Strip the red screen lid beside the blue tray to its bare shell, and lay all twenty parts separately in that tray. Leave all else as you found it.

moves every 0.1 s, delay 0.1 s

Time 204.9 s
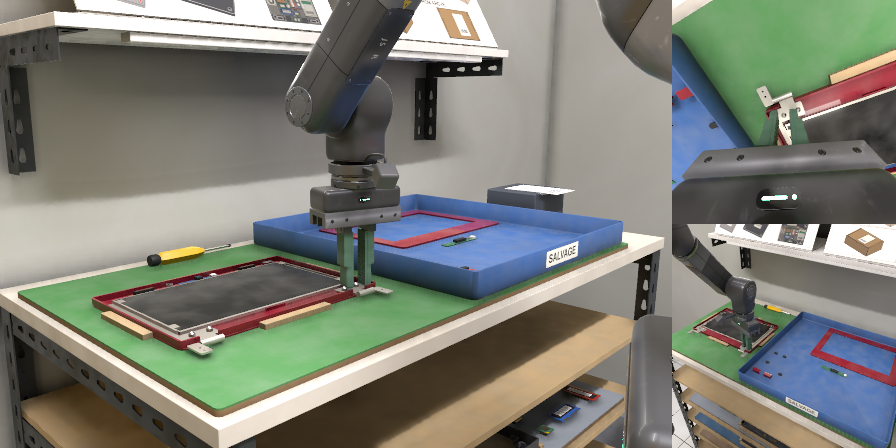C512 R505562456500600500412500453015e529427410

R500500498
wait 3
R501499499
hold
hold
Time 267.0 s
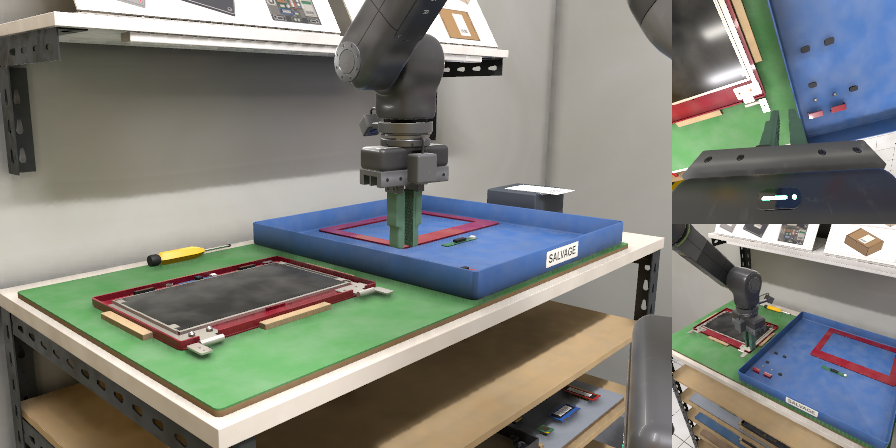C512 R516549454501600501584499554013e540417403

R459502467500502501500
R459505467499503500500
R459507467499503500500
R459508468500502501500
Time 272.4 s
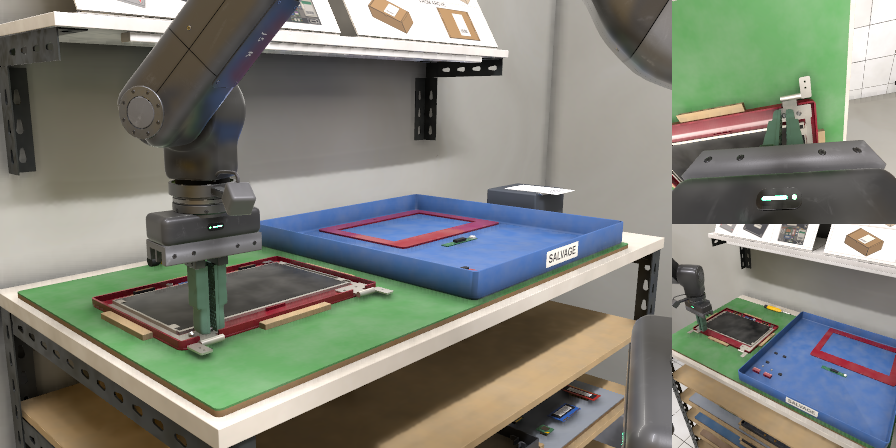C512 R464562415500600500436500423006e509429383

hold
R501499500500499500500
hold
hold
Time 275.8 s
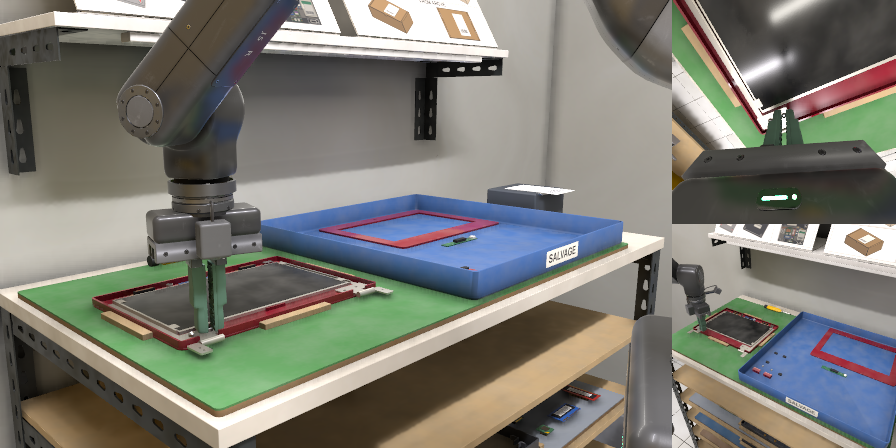C512 R464562415500600500590500544006e509429383

R501499500500453501500
R501499500500446500500
R501499500500446500500
R501499500500446500500
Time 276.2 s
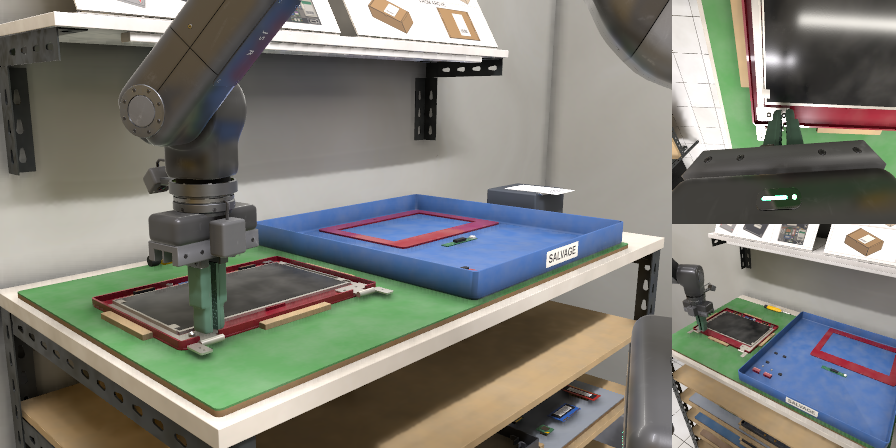C512 R464562415500600500543500590006e509429383

R501499500500446500500
R501499500500446500500
R501499500500446500500
R501499500501446500500
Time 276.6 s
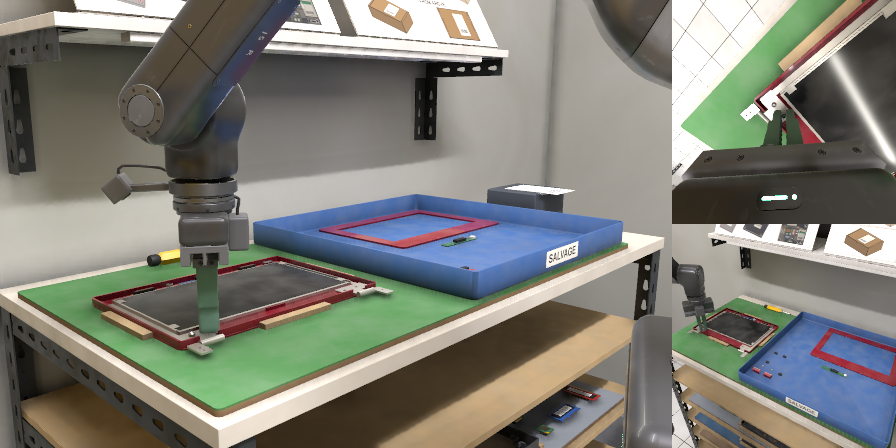C512 R464562415500600500463500593006e509429383

R501499500501446500500
R501499500500446500500
R501500500500446500500
R501500500500446500500
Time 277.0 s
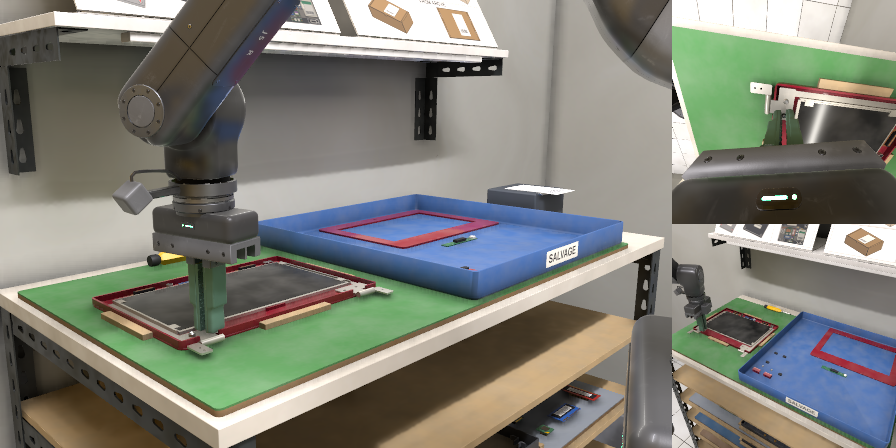C512 R464562415500600500406500535006e509429383

R501500500500446500500
R501500500500446500500
R501500500500446500500
R501500500500446500500
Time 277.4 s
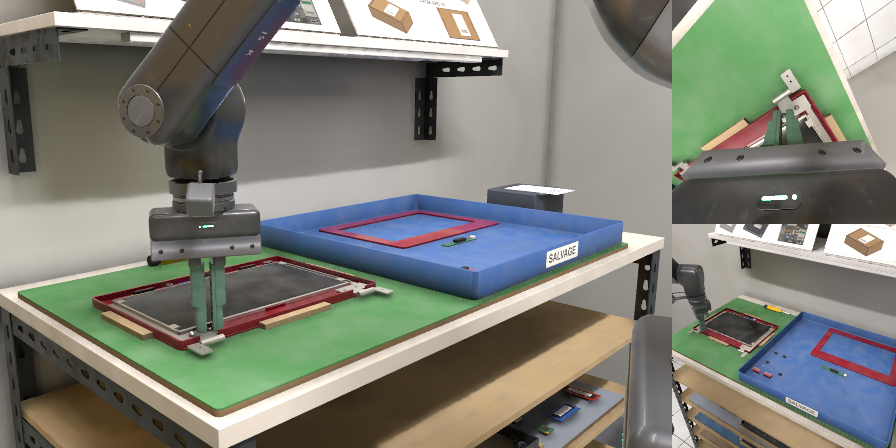C512 R464562415500600500411500455006e509429383

R501500500500450500510
R501500500500469500507
R501500500500489500500
hold
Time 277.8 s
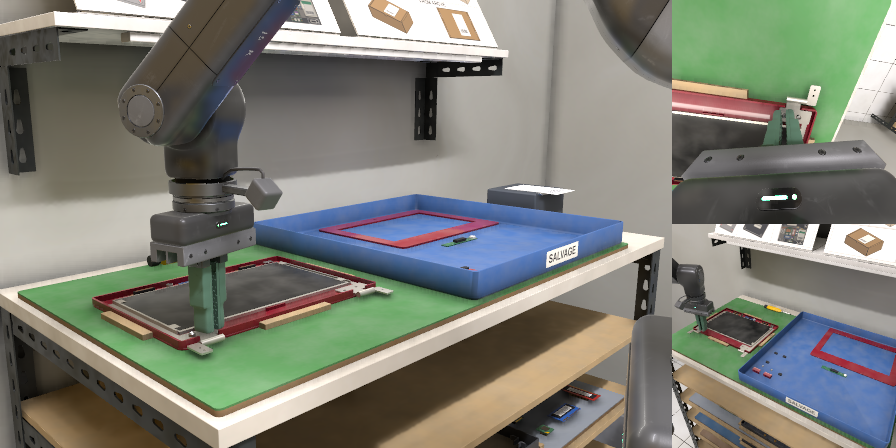C512 R464562416500600500451500413016e509429383

hold
hold
hold
hold
R500495500500523500500
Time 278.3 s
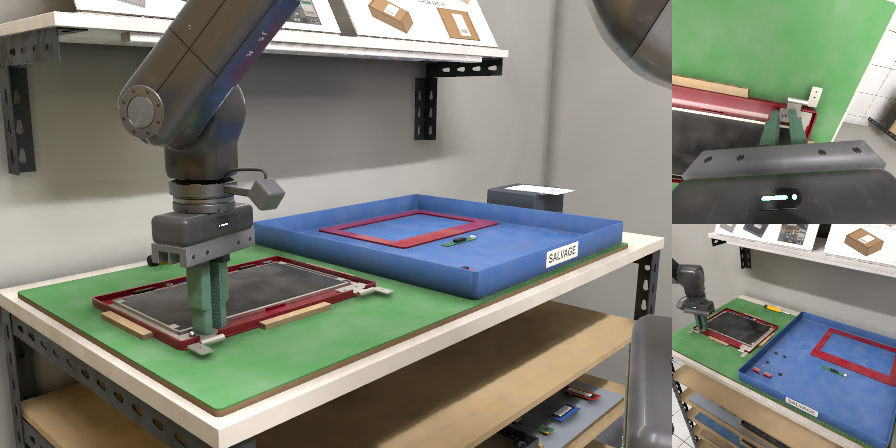C512 R464562415500600500451500413013e509429383

R500492500500546500500
R501494500500554500500
R501498500500554500500
R501500500500554500500
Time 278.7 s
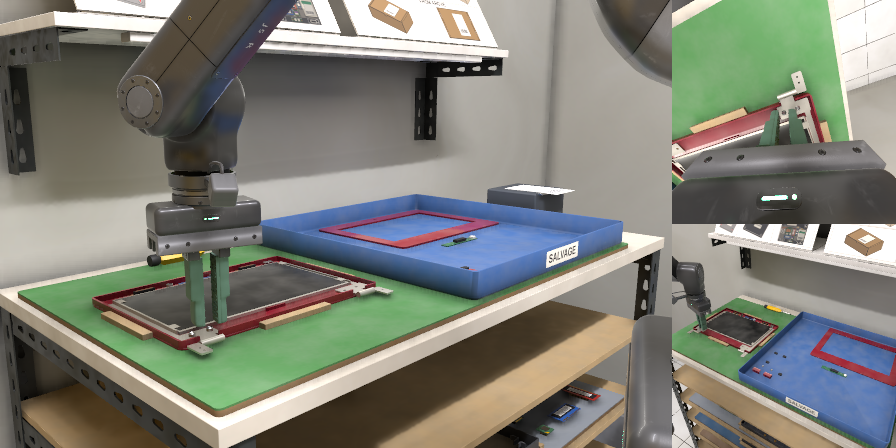C512 R464560416500600500404500471013e510428383

R501500499500554500500
R501499499500554500500
R500499500500554500500
R501500500500554500500
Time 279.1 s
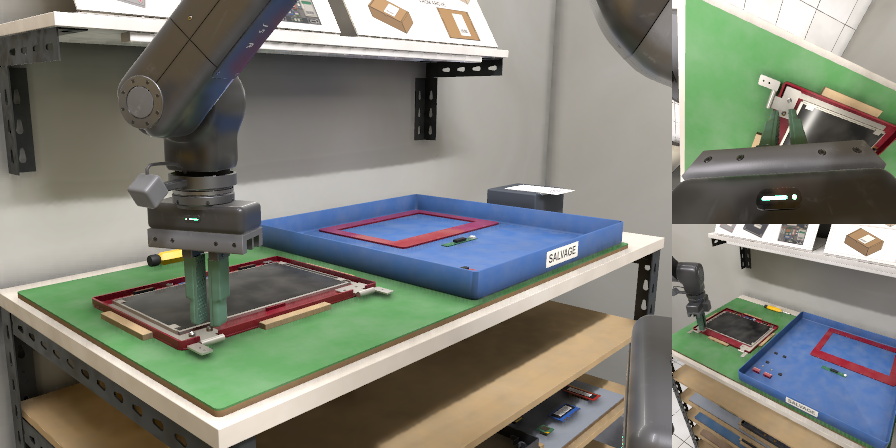C512 R464560415500600500414500551013e510428383

R501500500500554500500
R501499500500554500500
R501499500500554500500
R501499499500554500500
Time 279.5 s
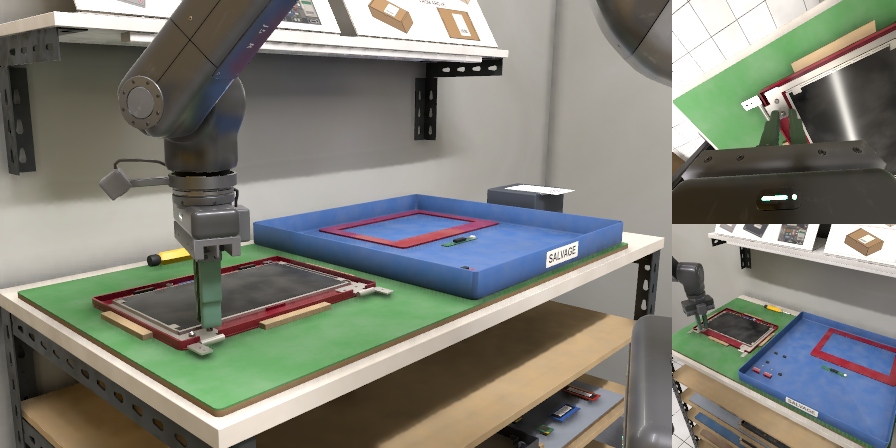C512 R464560416500600500480500598013e510428383

R501499499500554500500
R501499500500554500500
R500500500500554500500
R500502500500554500500
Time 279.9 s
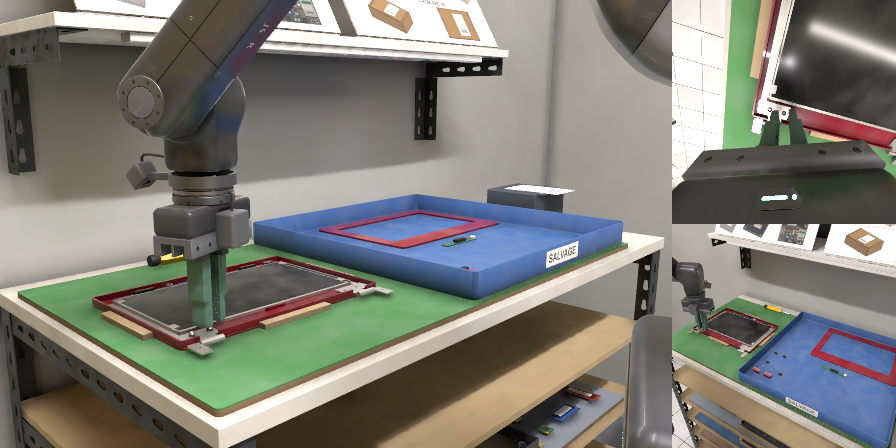C512 R464560416500600500559500581013e510428382

R501504500500550500500
R501504500500531500500
R501502499500511500487
R501500499
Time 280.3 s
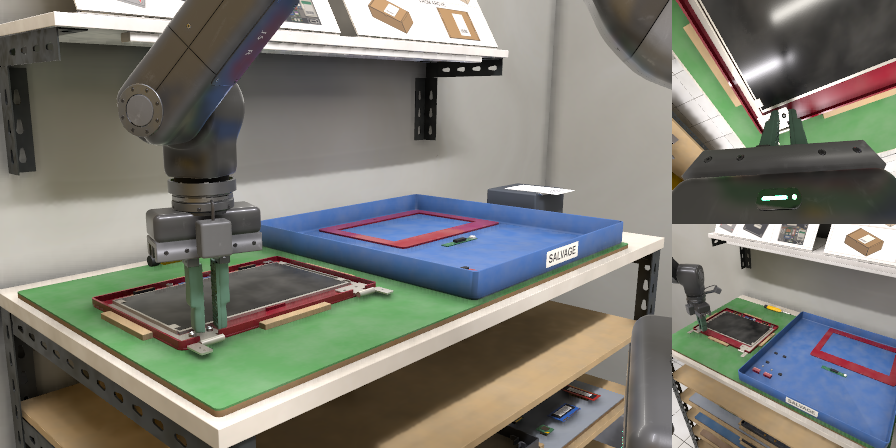C512 R464562415500600500590500544013e509429383

hold
hold
hold
hold
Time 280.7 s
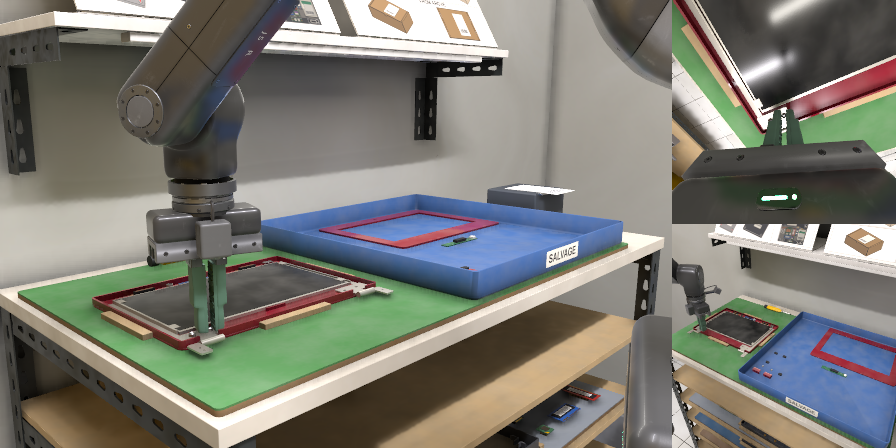C512 R464562415500600500590500544006e509429383

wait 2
R501499500500477501500
R501499500500453501500
R501499500500446500500
R501499500500447500500
